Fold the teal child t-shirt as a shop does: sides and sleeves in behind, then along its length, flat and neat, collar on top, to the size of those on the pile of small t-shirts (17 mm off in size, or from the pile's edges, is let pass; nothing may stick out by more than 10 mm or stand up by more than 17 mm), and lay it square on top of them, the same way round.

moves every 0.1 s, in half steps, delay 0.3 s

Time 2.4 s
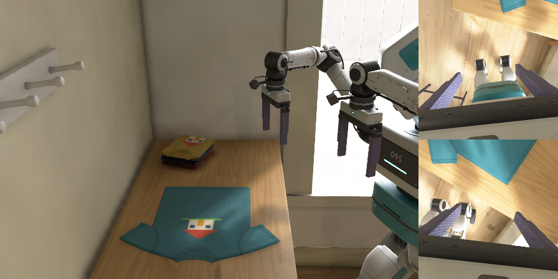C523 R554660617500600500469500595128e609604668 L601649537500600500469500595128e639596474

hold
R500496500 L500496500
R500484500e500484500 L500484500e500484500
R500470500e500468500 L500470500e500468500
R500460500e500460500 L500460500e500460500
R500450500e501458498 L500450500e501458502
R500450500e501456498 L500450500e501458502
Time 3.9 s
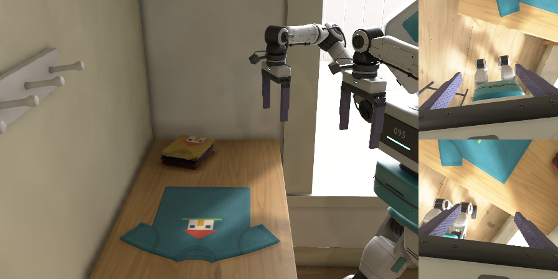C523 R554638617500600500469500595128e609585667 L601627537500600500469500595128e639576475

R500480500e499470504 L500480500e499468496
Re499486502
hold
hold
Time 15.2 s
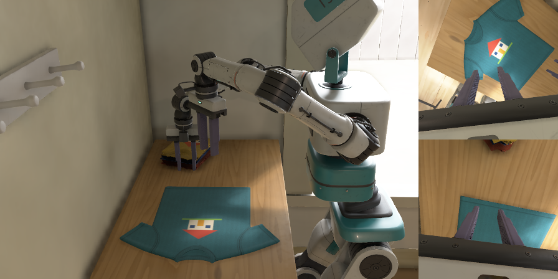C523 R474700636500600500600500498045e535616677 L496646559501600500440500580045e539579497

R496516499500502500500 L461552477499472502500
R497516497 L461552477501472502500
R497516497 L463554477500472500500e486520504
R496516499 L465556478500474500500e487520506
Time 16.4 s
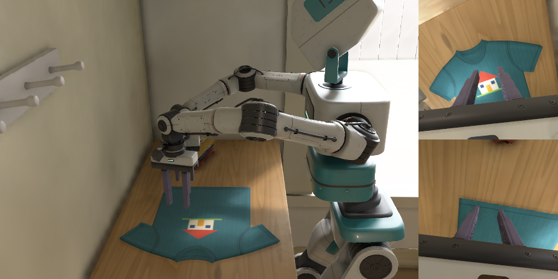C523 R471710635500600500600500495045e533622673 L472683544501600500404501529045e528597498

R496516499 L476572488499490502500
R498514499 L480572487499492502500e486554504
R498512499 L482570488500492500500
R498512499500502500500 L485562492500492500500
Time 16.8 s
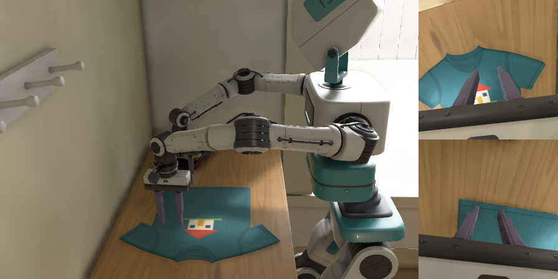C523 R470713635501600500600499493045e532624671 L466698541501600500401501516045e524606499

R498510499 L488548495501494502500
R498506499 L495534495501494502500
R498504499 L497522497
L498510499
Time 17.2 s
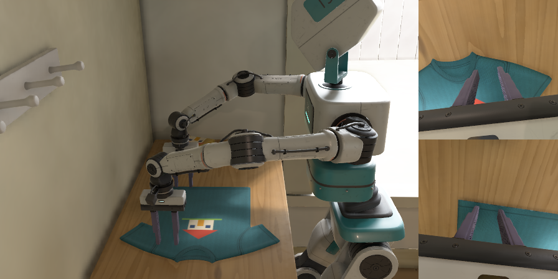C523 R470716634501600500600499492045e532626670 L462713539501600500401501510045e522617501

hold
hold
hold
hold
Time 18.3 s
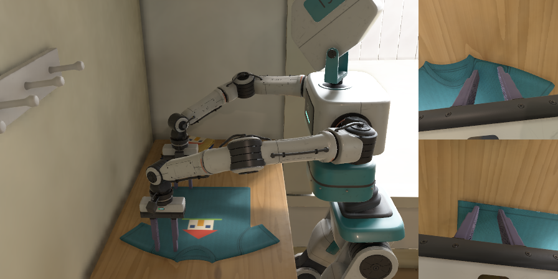C523 R469718634501600500600499492045e531627669 L462717538500600500400500508045e521621502

R500506500 L500504500
R500506500
R500508500 L501502502
L501502502
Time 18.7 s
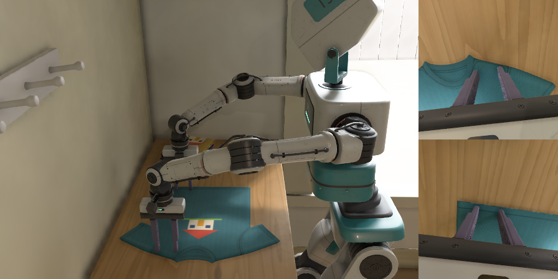C523 R469719634501600500600499492045e531628669 L462718538500600500400500508045e521621502

L498504501
L498506499
R500508500
L500502500
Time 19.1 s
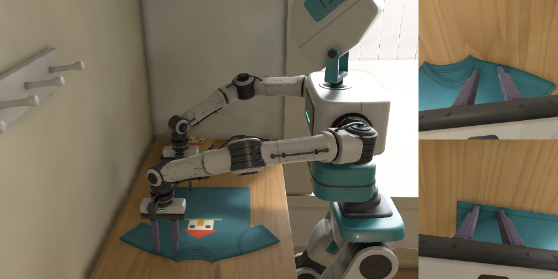C523 R469719634500600500600500492045e531629669 L462718538500600500400500508045e521622502

L500504500
hold
hold
hold
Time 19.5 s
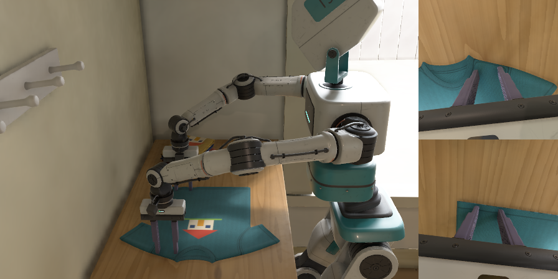C523 R469719634500600500600500492045e531629669 L462719538500600500400500508045e521622502

L500504500
L500506500
L500506500
R500510500 L500508500
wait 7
R500508500500500500493 L500508500500500500493
hold
R500510500
R500510500500500500504 L500508500500500500493
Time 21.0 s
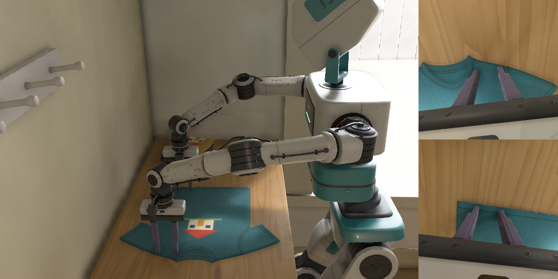C523 R469719634500600500600500492045e531629668 L462720538500600500400500508045e521623503

hold
R501508502499500498493 L498508501500500500493
hold
R500510500 L500508500500500500493
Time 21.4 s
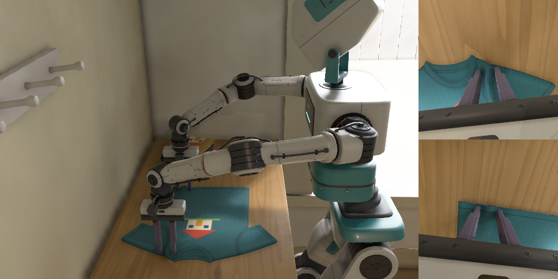C523 R469719634500600500600500492038e531629669 L462720538500600500400500508031e521623502

R502510499500500500493
L499510498500500500493
R501510502500500500493
L499508498500500500496
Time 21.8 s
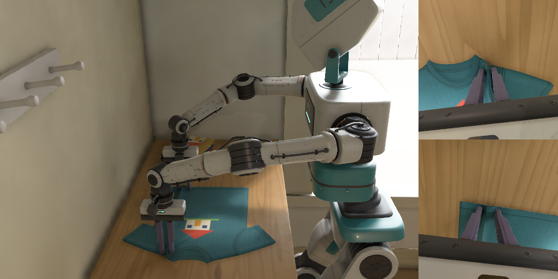C523 R469719634500600500600500492024e531629668 L462719538500600500400500508018e521623503

R501508502499500498493
L499510498499500498497
R501510502500500500496
hold
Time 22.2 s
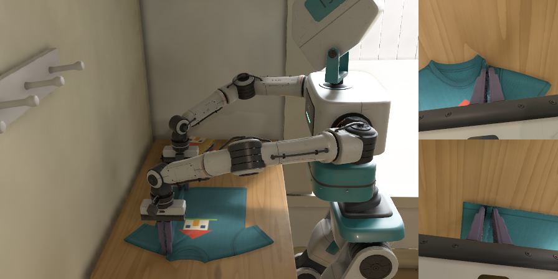C523 R469719634500600500600500492011e531629669 L462719538499600501400499508005e521623502

R502510501501500498497 L499508498
hold
L499510498498500501504
hold
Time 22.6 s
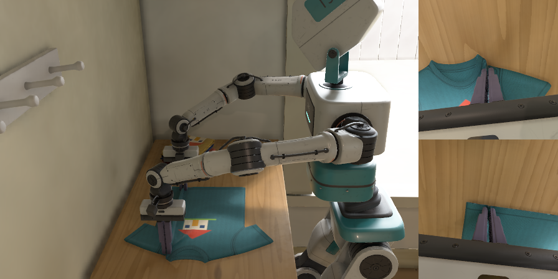C523 R469719634500600500600500492003e531629669 L462720538500600501400500508004e521623503

hold
R502510501500500500504
L499508498
R502512501
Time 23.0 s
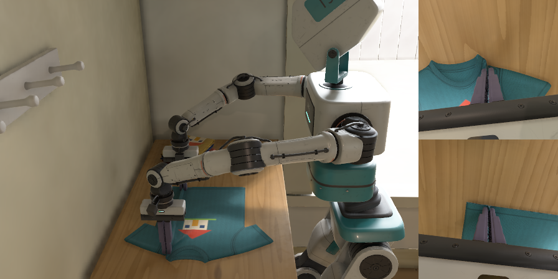C523 R469719634500600500600500492003e531629668 L462720538500600500400500508004e521623503

hold
hold
R502510501 L499510498
hold
hold
R502512501
hold
hold
L499508498
hold
R502510501
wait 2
R501504502500498500500 L499502498501500502500
R501494502501498502500 L499492498501500504500
R501478502500500506500 L498478499500498506500
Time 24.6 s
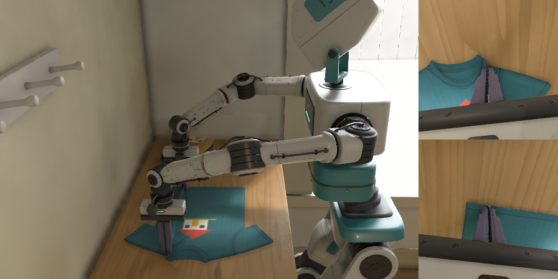C523 R469719634499600500600501492004e531628669 L462719538500600500400500508004e521623503

R498464501501500510500 L496462499501498510500
R498454501501500512500 L498452499501500512500
R496448501501500512500 L498448499501500512500
R496444501501500512500 L496446499501500512500
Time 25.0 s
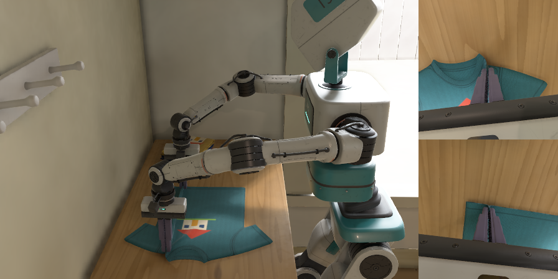C523 R469716634496600500600504493004e532626671 L461716538496600500400496508004e522620500

R497444503502500514500 L496446499502500514500
R496448501502500514500 L496448501502500514500
R496452501501500512500 L498452499501500512500
R497460503501500510500 L498460499501500510500
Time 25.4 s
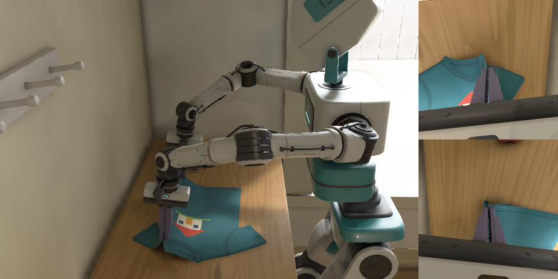C523 R468704634486599501599514493004e535619677 L460704538486599501401486508004e525612494

R498468501500500508500 L498468501500500508500
R498478501 L498476501e508480498
R498486501501500502500 L498486499499500502500
R498494501501500502500 L498494501
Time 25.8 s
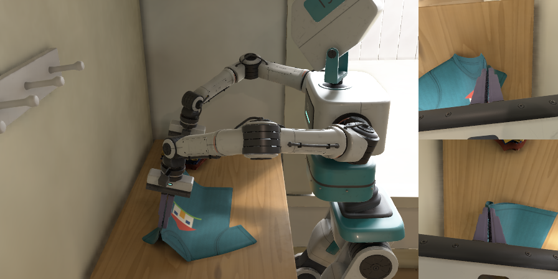C523 R468694634477597502597523493004e538612681 L460694538477597502403477508004e529605489

hold
hold
L499500498501500502500
hold
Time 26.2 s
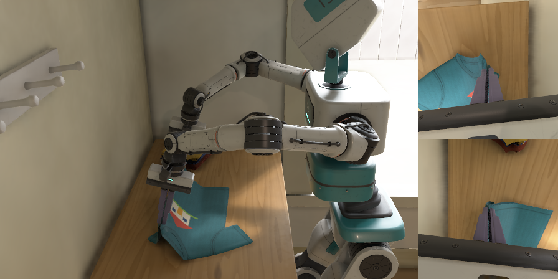C523 R467692634475597502597525493004e539611682 L460691538475597502404475508004e530602489

hold
hold
R501500502
L500500500
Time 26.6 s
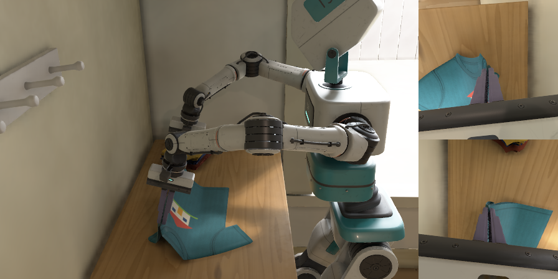C523 R468692634475597502597525493004e539611682 L460691538474597502404474508004e530602489

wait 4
R498492501501500502500 L498492501
R496482501501500504500 L496482501501500504500
R496468499500500506500 L494468500500500506500
R494458500500502508500 L494458500500500508500
R490448501501502510500e512470505 L490448501501500510500
R488442501501500512500 L488442501501500512500
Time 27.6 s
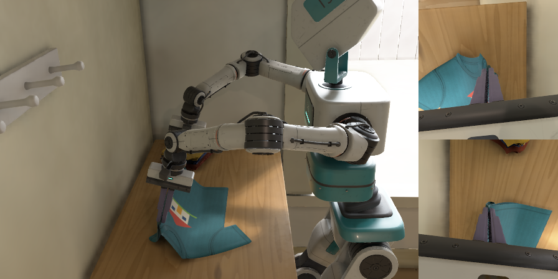C523 R467690635474596502596526493004e539610683 L459690538473596502404473508004e531602488

R486440502501500512500 L486440502501500512500
R486440502501500512500 L485440500501498512500
R486440502501500512500 L485440500501498512500
R486440502502500514500 L485440500499500513500
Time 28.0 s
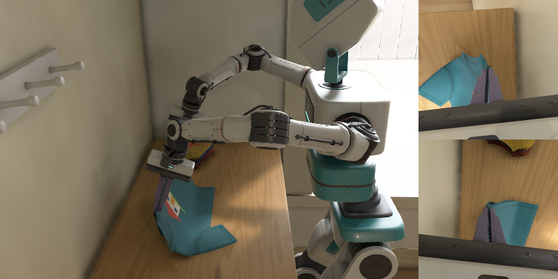C523 R465679635467594503594534493004e542604684 L457679538466594503406466508004e534597486

R484440502502500514500 L486440502499500513500
R484440502501502512500 L484440502501500512500e516476498
R484438502501502512500 L484440500501500512500e516476500
R484440500501500512500 L484440500501500512500
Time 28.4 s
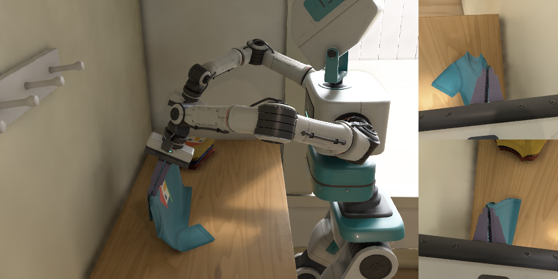C523 R462665635458590503590543493004e544599685 L454665538457590503410457507004e537593485

R482440501501500512500 L484442500501500512500
R482442501501500512500e511476495 L482442501501500512500
R484444502501500512500 L482444501501500512500
R484446502501500512500 L484446502499500513500
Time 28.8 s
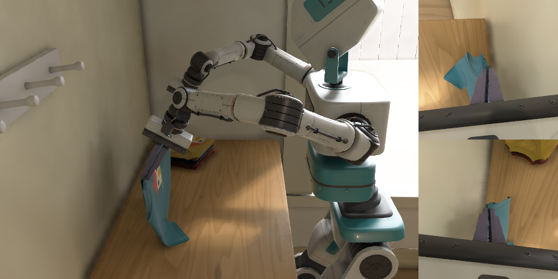C523 R458652635449586504586551493004e546595685 L451652539449586504414449506004e540588485

R486454502501500510500 L486454502499500511500
R488464501500500508500 L488464501500500508500
R492476500 L492476500
R494484500501500504500 L494484500501500504500
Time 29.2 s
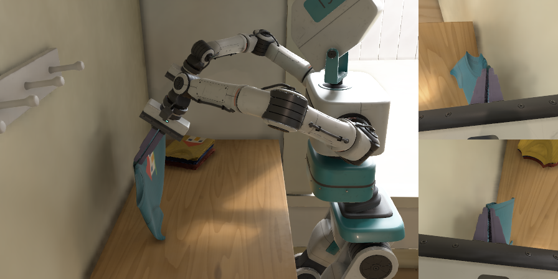C523 R455639636442581505581558493004e548590684 L447639539442581505419441506004e542585485

hold
L500498500
hold
hold
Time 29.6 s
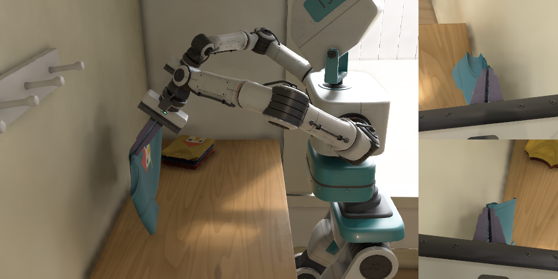C523 R453633636438579505578562493004e549589683 L445633539438578505422438506004e542584485

hold
hold
hold
hold
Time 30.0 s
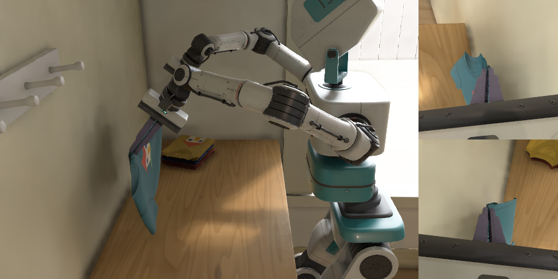C523 R452633636438578505578562494004e549589683 L445633539438578505422438506004e542584485

hold
hold
hold
hold
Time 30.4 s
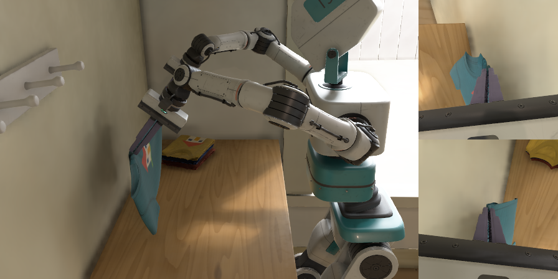C523 R452633636438578505578562494004e549589683 L445633539438578505422438506004e542584485

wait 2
R500490500 L500492500
R500482500 L500482500
R500478500 L500478500
R500478500 L500478500
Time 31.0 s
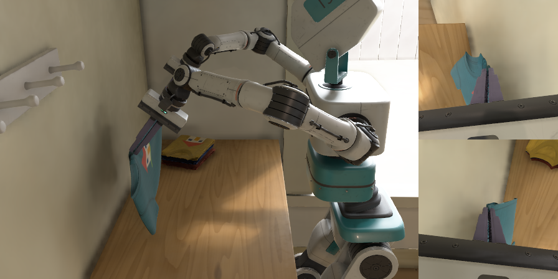C523 R452633636438578505578562493004e549589683 L445633539438578505422438506004e542584485

R500480500 L499478498
R500482500 L500480500
R500488500500500500500 L500488500
hold
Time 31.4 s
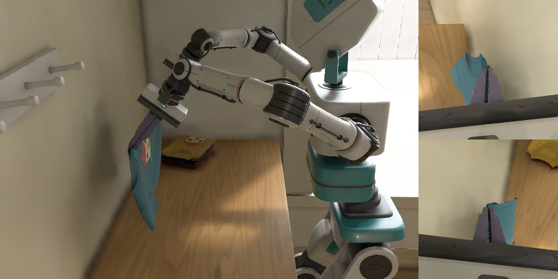C523 R452628636438578505578562493004e549587682 L445628539438578505422438506004e543583486

R500500500
hold
hold
hold
hold
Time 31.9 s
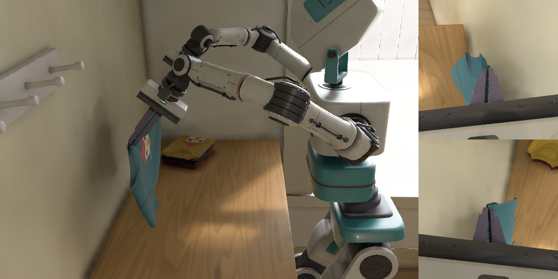C523 R452626636438579505578562493004e549587681 L445626539438578505422438506004e543583486

R492502502 L492502500
R482504503 L482504501e493496512
R473510501 L474510503
R471514502501500502500 L472512503499500502500
R476518502501500504500 L476518502
R484522502 L484522500501500502500
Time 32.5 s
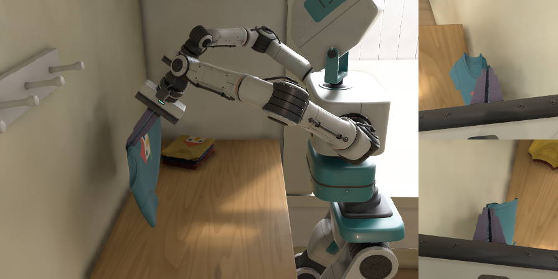C523 R451626636438579505578562493004e548587681 L443627539438578505422438506004e542582488

R500528500 L499528498
R516530498499500498500 L516532498499500498500
R532534497499500496500 L532534497499500496500
R543538499498500494500 L543536497499500496500
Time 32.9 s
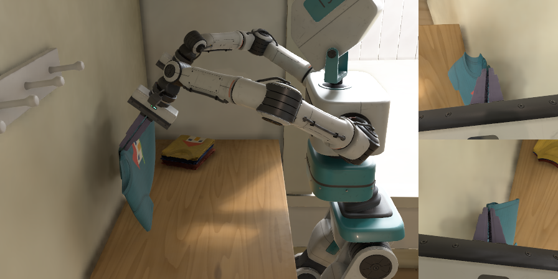C523 R445631636437578505578563494004e546589679 L438630540437578505422437506004e539584490

R547536498500500494500 L546536496500500494500
R547534498500500492500e515498517 L548536495500500492500
R549534497500500492500 L550534495499500490500
R551534497500500492500 L551534497500500492500
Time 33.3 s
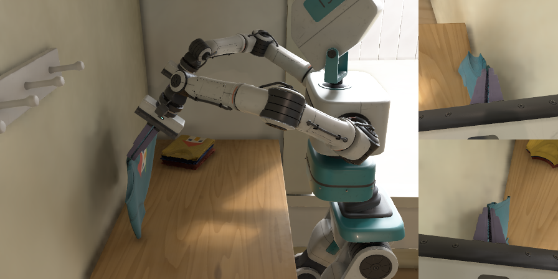C523 R452638636439579505579561493004e548591684 L444638539439579505421439506004e541585486

R551536497500500492500 L551534497500500492500e516498481
R550536495499500490500 L550536495498500492500
R549538497499500490500 L548536495498500492500
R549538497500500492500 L546538496500500492500
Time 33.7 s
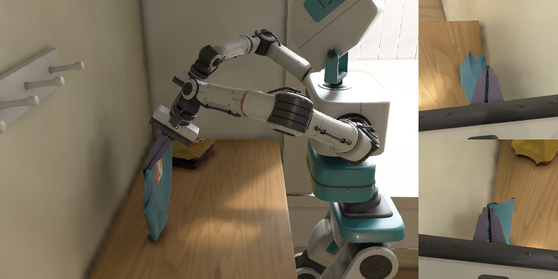C523 R463646635443582505582557493004e551591688 L455646538444582505418443506004e544587480

R549538497500500492500 L547540498499500490500
R546538496498500492500 L548540495499500490500
R546540496498500492500 L548540495500498492500e505520480
R546540496500500492500 L546540496498500492500e501526481
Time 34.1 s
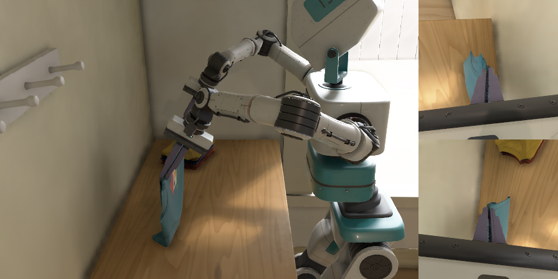C523 R474654634449586504586551493004e553593692 L466654537448585505415448507004e547587476

R545538496500500492500 L545538496498500492500e504518484
R541538499500500492500 L541536497500500494500e505512488
R535532499500500494500 L535530499500500494500
R526526497501500496500 L526526497498500494500
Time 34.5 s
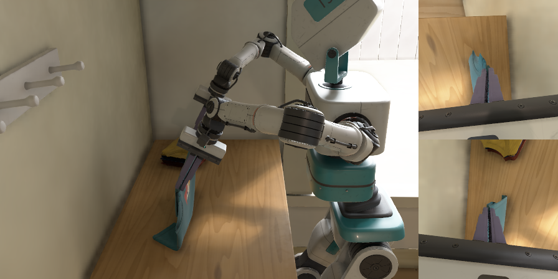C523 R484663633454589503588547493004e554595695 L476663536454589504412454507004e548592472

R518518497499500496500 L518520497499500496500
R512512499499500496500 L512512499
L506506500499500498500
R502502501
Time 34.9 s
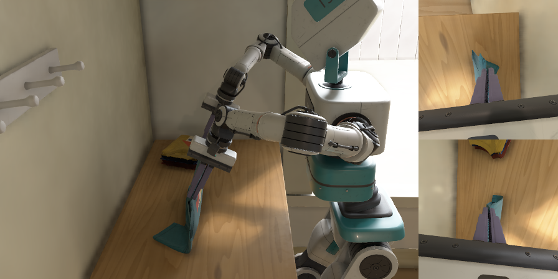C523 R492670632458590503590543493004e555597696 L484670536458591503410458507004e549594470

L500500500
hold
hold
hold
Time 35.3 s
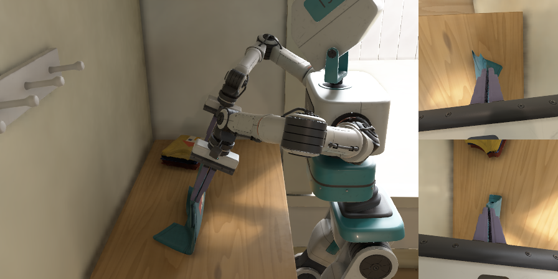C523 R494672632459591503591541493004e555598696 L486672536459591503409459507004e549594470

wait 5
R506502498 L506504498
R512508499499500498500 L512508499499500498500
R518514499501500496500 L520514499501500496500
R525520500e502498499 L524518498501500496500
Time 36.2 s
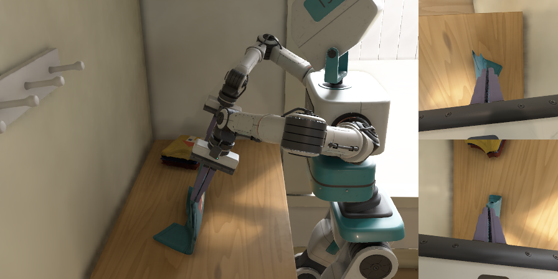C523 R494672632459591503591541493004e555598696 L486672536459591503409459507004e549594469

R531524498499500496500 L530524496499500496500
R534526497498500494500 L534528497498500494500e499524488
R537528498500502492500 L537528498498500494500
R536530496500500494500 L536530496500500494500
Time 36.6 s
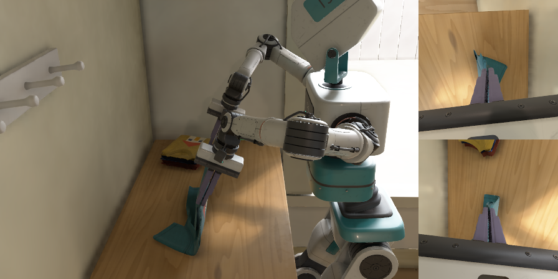C523 R498676632461592503592539493004e555598697 L490675535461592504408461507004e550596468

R536530496500500494500 L536530496500500494500
R535530499500500494500 L534530497498500492500
R535530499500500494500 L534530497498500492500
R534532497498500494500 L534532497500500494500
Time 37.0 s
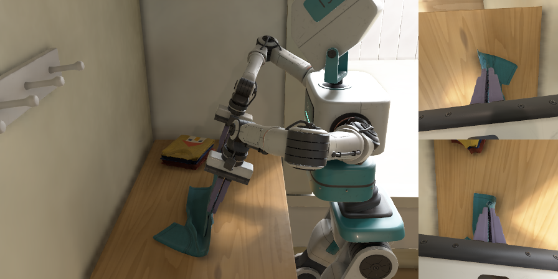C523 R506682631465594503593535492004e555600698 L499682535465594503407465507004e551600466

R534532497498500492500 L534532497500500494500e501532487
R532532497500500492500 L532532497498500494500e496530493
R532532497500500494500 L532532497498500494500e497518497
R532532497500500494500 L532532497500498494500e499510498
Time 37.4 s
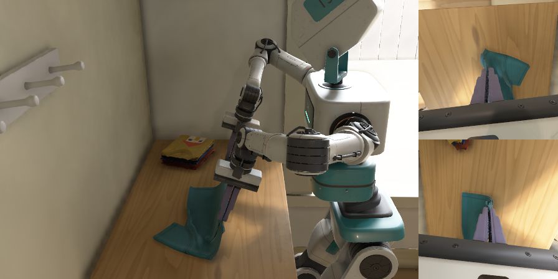C523 R514689631469595502595531492004e554602698 L506689534470595503405469508004e551603464

R532532497498500494500 L532532497500500492500e498512499
R532534497498500494500 L532534495498500492500e497520495
R532534497500500494500 L532534497498500494500e498530492
R532532497500500494500 L532532497500500494500
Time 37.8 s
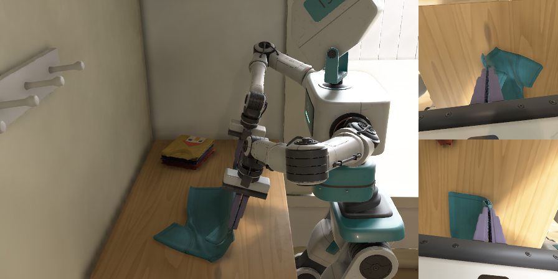C523 R521696630474597502596526492004e553605698 L514696534474597502404474507004e550608463

R532532497500500494500 L532532497500500494500
R533534499498500494500e492514494 L532534497
R531534500498500494500 L531536498499500496500e497526497
R531534498498500494500 L531534498500500494500e501534496
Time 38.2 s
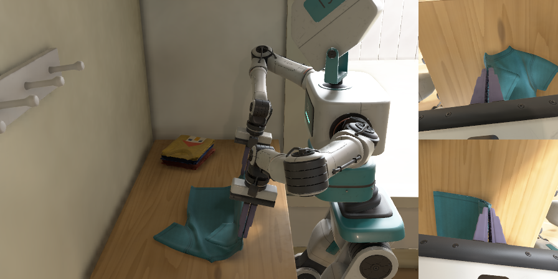C523 R529703630478598502597522492004e551609698 L521703533479598502403479507004e550613462

R531534498500500494500 L530532496500500494500e503526495
R526530497501500496500 L526530497498500494500e496520501
R522526498501500496500 L522526498e494512502
R518522499499500496500 L518522499499500496500
